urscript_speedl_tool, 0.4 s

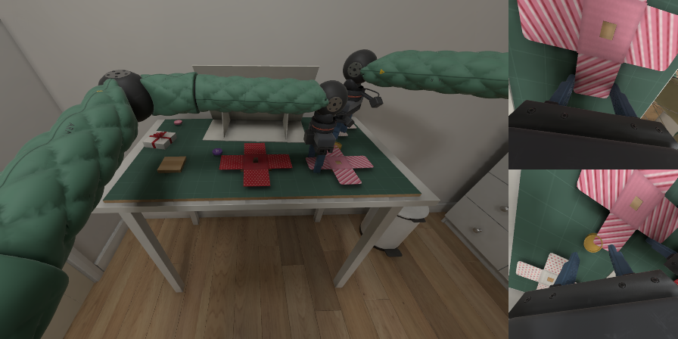R 304 332 613, 0 100 0, -71 0 -70, 54. L 197 384 504, 0 100 0, 2 0 -100, 64. Base. Head -1 39. Camera 413, 0 64 77, 100 0 0

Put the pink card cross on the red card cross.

speedl(in_tool([0.002, 0.002, 0.035, 0.00, 0.00, 0.00]), a=5) # right
rq_move(139) # right
speedl(in_tool([0.000, 0.000, 0.000, 0.00, 0.00, 0.00]), a=5) # left
rq_move(129) # left
set_base([0.000, 0.000, 0.000])
set_head([0.00, 0.00])
